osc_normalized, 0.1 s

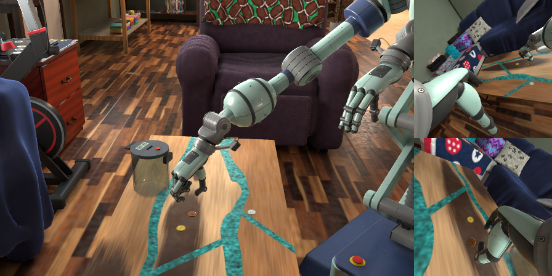R 698 -393 467, -1 1 -100, 100 -8 -1, 20, tips 17 22 106, 17 72 108, 7 43 74, -10 40 66. L 456 -65 735, 6 -1 -100, -99 10 -6, 96, tips 15 12 123, 21 -106 124, 4 -106 125, -13 -107 122. Camera 1318 357 1083, -61 -68 -41, -74 67 1

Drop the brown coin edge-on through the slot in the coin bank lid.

[0.000, 0.000, 0.000, 0.000, 0.000, 0.000, 0.58, 0.000, 0.000, 0.000, 0.000, 0.000, 0.000, 0.000, 0.000, 0.000, 0.000, 0.000, 0.000, 0.001, 0.044, 0.006, -0.002, -0.011, -0.067, -1.00, 0.000, 0.000, 0.000, 0.000, 0.000, 0.000, 0.000, 0.000, 0.000, 0.000, 0.000, 0.000]
